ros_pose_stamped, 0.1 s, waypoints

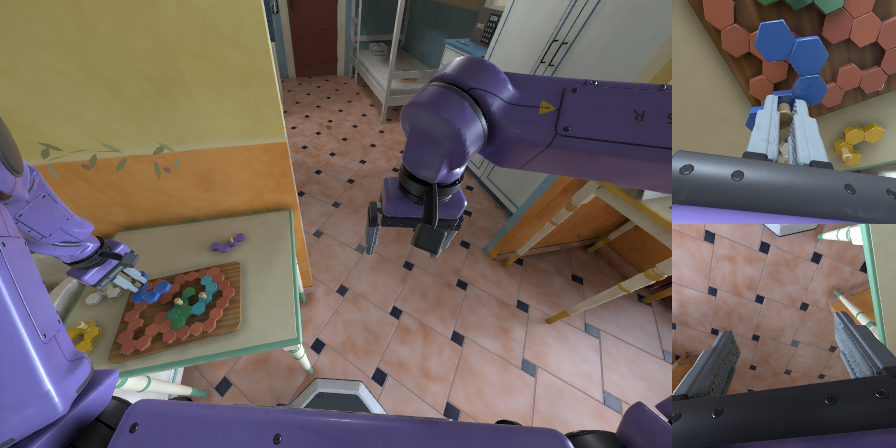R 346 -93 312, 0 0 -100, 0 100 0, 94. L 353 527 90, 1 1 -100, -96 27 0, 15. Base. Camera 128 4 617, 65 4 -76, 6 -100 0
right_pose: {position: {x: 0.3463, y: -0.0926, z: 0.3125}, orientation: {x: 0.000, y: -1.000, z: 0.000, w: 0.000}}
right_gripper: {position: 0.0940}
left_pose: {position: {x: 0.3527, y: 0.5266, z: 0.0896}, orientation: {x: -0.605, y: 0.796, z: 0.002, w: 0.005}}
left_gripper: {position: 0.0147}
base: {forward: 0.0000, left: 0.0000, turn_left: 0.000}

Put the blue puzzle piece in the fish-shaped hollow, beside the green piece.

right_pose: {position: {x: 0.3466, y: -0.0928, z: 0.3121}, orientation: {x: 0.000, y: -1.000, z: 0.000, w: 0.000}}
left_pose: {position: {x: 0.3319, y: 0.5105, z: 0.0783}, orientation: {x: -0.710, y: 0.704, z: 0.001, w: -0.002}}
left_gripper: {position: 0.0000}
base: {forward: 0.0003, left: 0.0000, turn_left: -0.001}
